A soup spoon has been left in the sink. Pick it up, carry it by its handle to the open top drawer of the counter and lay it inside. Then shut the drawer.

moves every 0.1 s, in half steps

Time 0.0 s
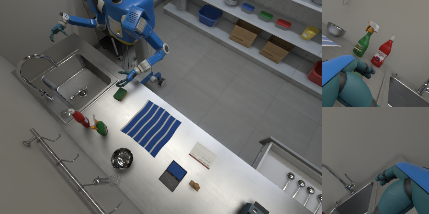C565 R290736520553511416415501447096t515488623i521606624m504606625e349771609 L424744422402522499501507600096t515512623i521394624m504394625e506765516

R502498501 L502498501
Lm500502500
Li498500500m500519499
Li496500500m500544485
Li495500500m501556462
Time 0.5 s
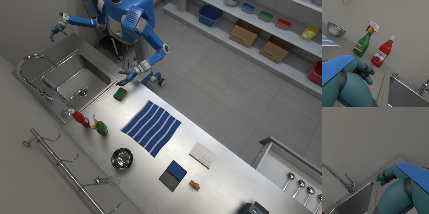C565 R290736520553511416415501447096t515488623i521606624m504606625e349771609 L424744422402522499501506600086t515512623i518395624m504427618e506765516

Lm502542456
Li498500500m502519468
hold
Lm500501493
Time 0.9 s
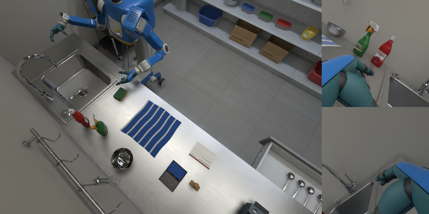C565 R290736520553511416415501447096t515488623i521606624m504606625e349771609 L424744422402522499501507600071t515512623i516395624m506457579e506765516

Lt500499500i499501500m500500495
L488496507497504498500t500489501i499511501
L471492515492508495500t500486501
L452488521487516491500t500486499i500515496
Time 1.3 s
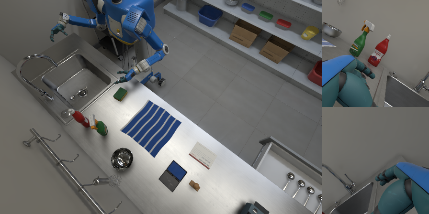C565 R290736520553511416415501447096t515488623i521606624m504606625e349771609 L420743424403524502505510599055t515501624i515405625m506456574e506765515

L439484527480522490500t500489493i500513489
L436480528477524487500t500487486i501514483
L439478527475526486500t500489485i501511487
L444476523477526485500t501489488i501510493
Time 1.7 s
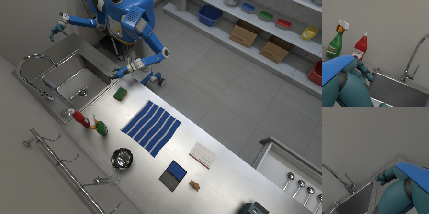C565 R290736520553511416415501447096t515488623i521606624m504606625e349771609 L407740430407534514523524594030t516485610i516423608m506456574e506765505

L445476522477526485500t501493496i500499500
L446478520477526485500t501494497i501504499m500500499
L449480519477526485500t501496499i501505499m501500500
L451480520477528485500t500497499i501506499m500500501
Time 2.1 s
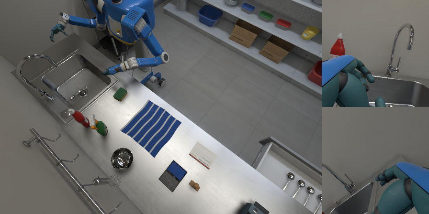C565 R290736520553511416415501447096t515488623i521606624m504606625e349771609 L396736434415548523543535583020t517478606i517429607m507456574e505763490

L452480519475528486500m500500501
L451480516475526486500t500499500
L451482516475526486500t500498500
L453484517477526485500t500499499i500503499m500500499
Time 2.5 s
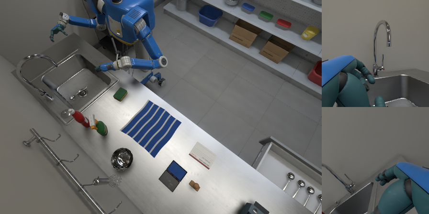C565 R290736520553511416415501447096t515488623i521606624m504606625e349771609 L387734437426560530561543566018t517476606i517430608m506456575e502758474

L454486515477526485500t500496499i501506498m500500497
L452488514477526485500t501500500i500499500m500500499
L454490513475526486500t500500501m500500501
L454492513475526486500e452474438
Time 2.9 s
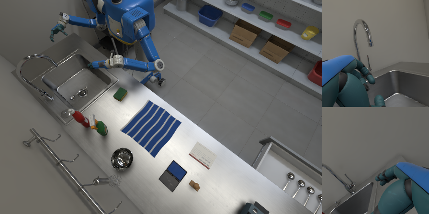C565 R290736520553511416415501447096t515488623i521606624m504606625e349771609 L377733440438572531576545546016t517475606i517431607m506456574e495752459

L455494511477526485500t500501500
L455498511477526485500
L456500509475526486500
L454504508475528486500
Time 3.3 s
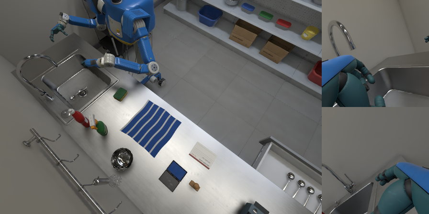C565 R290736520553511416415501447096t515488623i521606624m504606625e349771610 L368733442452583528587542523017t517476606i517430607m506456575e484746448

L454506508477526485500
L452510507477526485500
L453516505475526486500
L455520504475526486500
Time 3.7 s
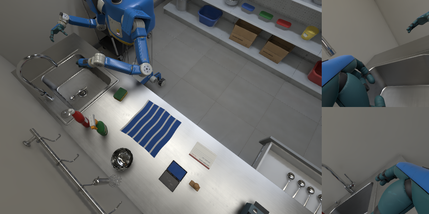C565 R290736520553511416415501447096t515488623i521606624m504606625e349771610 L360736442464591522593536502017t517476606i517430607m506456575e472740440

L455526504475526486500
L454530501477526485500
L453538498477526485500
L453546495475526486500
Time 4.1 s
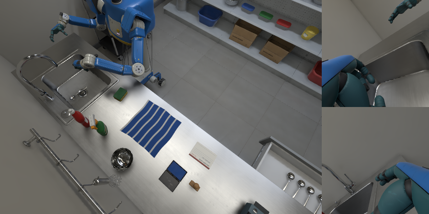C565 R290736520553511416415501447096t515488623i521606624m504606625e349771610 L350745442479597510595523477017t517476606i517430607m506456575e459736436

L451554494475526486500
L450564489475526486500
R502496501 L449576486475526486500
L451586484477524487500
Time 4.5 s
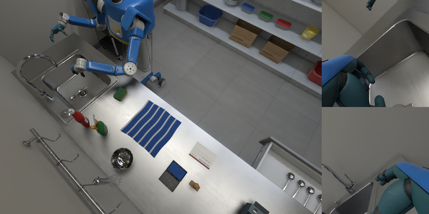C565 R290736520553511416415501447096t515488623i521606624m504606625e349771610 L339759439490599497590508457017t517476606i517430607m506456575e445734436

L453592481479522489500
L459596478480520490500
L463598476482518491500
L466600475486514493500
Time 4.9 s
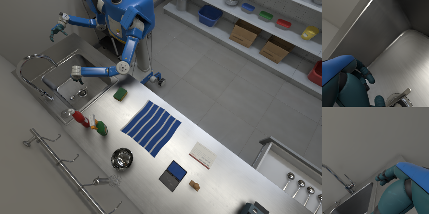C565 R290736520553511416415501447096t515488623i521606624m504606625e349771610 L331780434496599485583495445017t517476606i517430607m506456575e433736439

L469598475487512494500
L477588477489510495500
L483564482492506497500
L492536490496504499500
